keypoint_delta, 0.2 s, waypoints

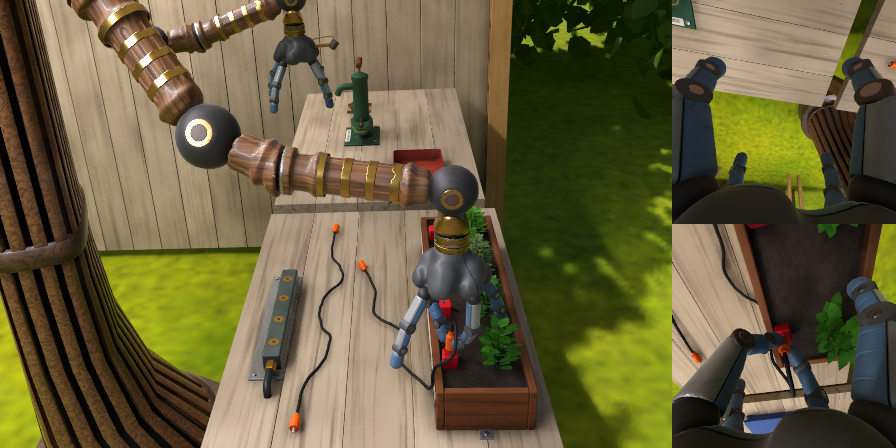R 155 798 1093, -1 100 -3, 51 -2 -86, 11, tips 0 -17 179, 115 0 177, 3 14 177, -116 0 177. L -145 665 2118, 0 100 0, 78 0 -63, 195, tips 0 110 179, 110 0 179, 0 -110 179, -110 0 179. Base. Camera 1731, -3 46 89, 100 6 0

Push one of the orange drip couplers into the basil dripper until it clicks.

R499507500506499490494499509t500521487i500500500m497474483r499500500 L500500500 B500500500
